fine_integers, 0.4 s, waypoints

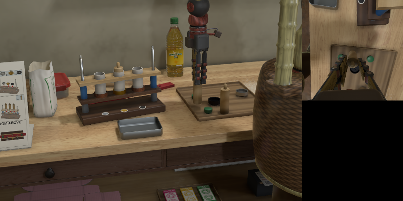R 519 107 135, -1 0 -100, 99 -12 -1, 33. Camera -885 1020 742, 82 -42 -39, -46 -89 -3
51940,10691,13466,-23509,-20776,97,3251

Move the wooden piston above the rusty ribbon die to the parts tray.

51868,10579,11663,-23507,-20799,143,2366
